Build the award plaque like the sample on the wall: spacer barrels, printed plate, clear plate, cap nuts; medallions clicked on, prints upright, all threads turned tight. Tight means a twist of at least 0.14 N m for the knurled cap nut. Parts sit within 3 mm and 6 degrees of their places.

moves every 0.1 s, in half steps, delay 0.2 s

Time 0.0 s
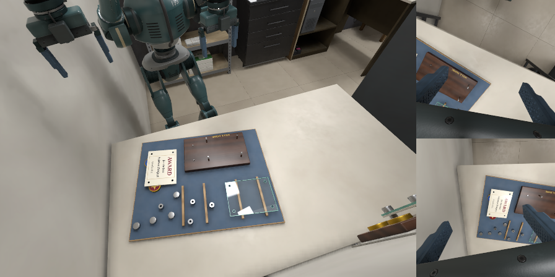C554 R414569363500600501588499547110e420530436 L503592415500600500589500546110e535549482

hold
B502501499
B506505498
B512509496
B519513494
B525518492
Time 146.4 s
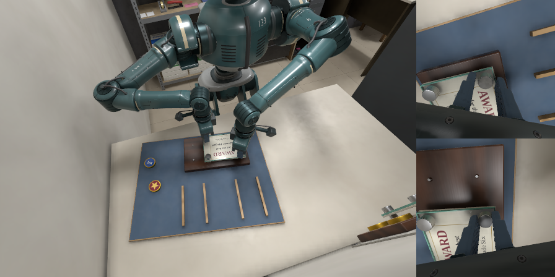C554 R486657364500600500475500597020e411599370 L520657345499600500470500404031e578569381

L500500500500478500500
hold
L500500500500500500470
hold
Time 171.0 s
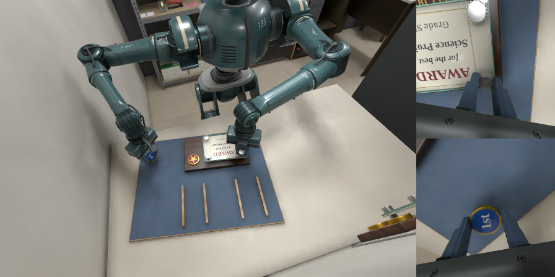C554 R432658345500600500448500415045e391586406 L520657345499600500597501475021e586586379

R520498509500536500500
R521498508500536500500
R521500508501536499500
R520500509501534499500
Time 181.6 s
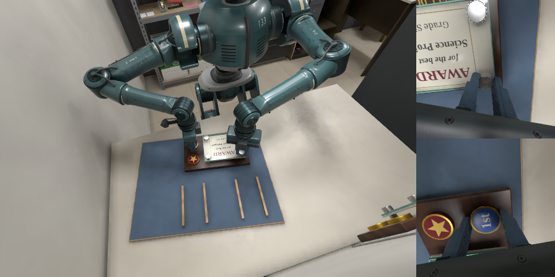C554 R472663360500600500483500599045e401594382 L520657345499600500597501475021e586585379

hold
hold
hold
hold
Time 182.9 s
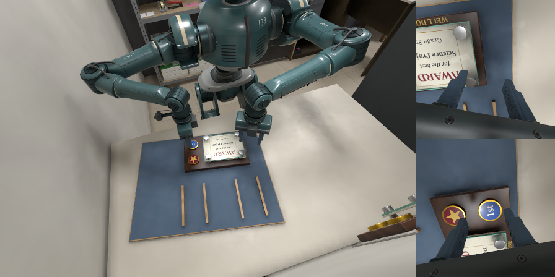C554 R469650357500600500483500599056e399591385 L529646352499600500597501475056e598577382

R435470424 L543482536
R443474435 L525490520
R456480451 L511494509
R474490470
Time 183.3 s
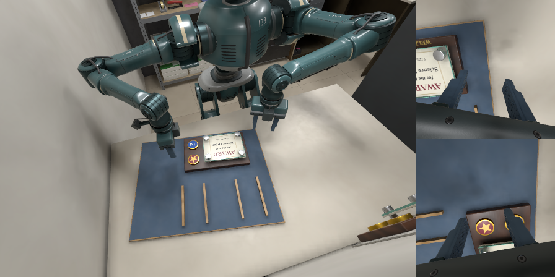C554 R453642340500600500483500599056e397589389 L543640362499600500597501475056e613572389

R490496487
hold
hold
hold
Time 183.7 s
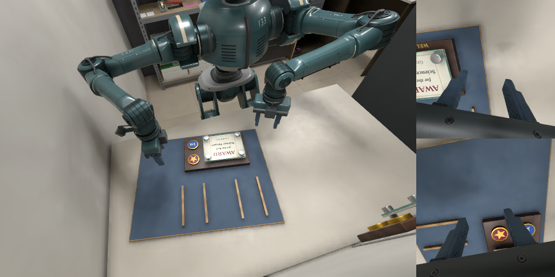C554 R449639334500600500483500599056e397588389 L543639363499600500597501475056e613572390

hold
hold
hold
hold
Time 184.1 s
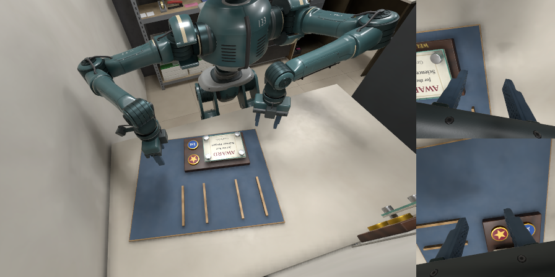C554 R449639334500600500483500599056e397588389 L543639363499600500597501475056e613572390

hold
hold
hold
hold
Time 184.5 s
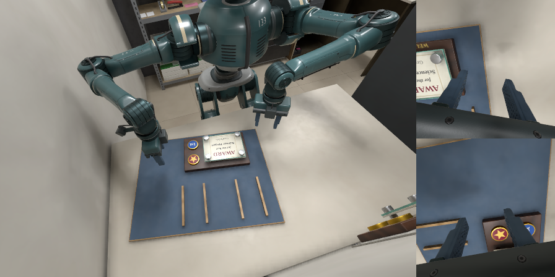C554 R449640334500600500483500599056e397588389 L543639363499600500597501475056e613572390

done
